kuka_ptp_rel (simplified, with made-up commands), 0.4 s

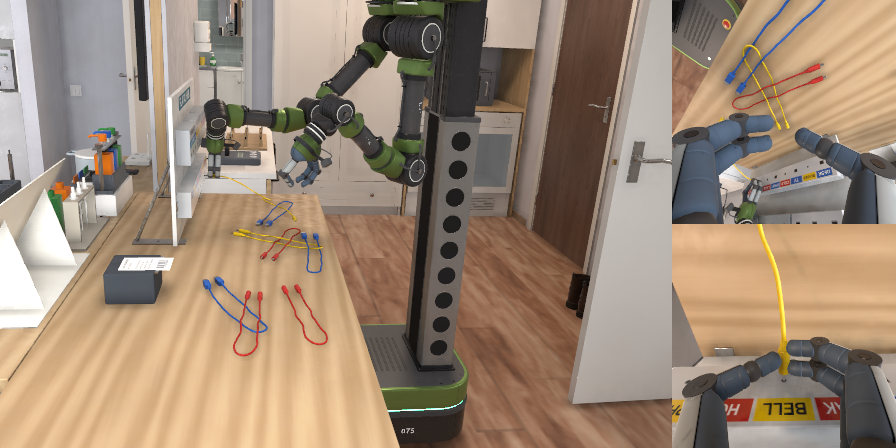R joints -20 39 58 -40 -104 -80, 668 -78 908, 5 0 -100, -6 100 0, 5, tips 0 -11 129, 12 11 130, -12 10 130. L joints 34 -6 136 11 -87 -163, 423 369 1000, 22 -26 -94, 77 64 0, 21, tips 0 19 129, 12 -19 130, -12 -19 130. Torso joints 655. Base. Camera 539 1985 1429, -14 -94 -31, -99 13 5

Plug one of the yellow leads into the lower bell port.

R: PTP_REL {A1 0.09, A2 0.69, A3 -1.79, A4 0.16, A5 0.90, A6 0.66}
R: GRIP(0.0)
L: GRIP(20.6)
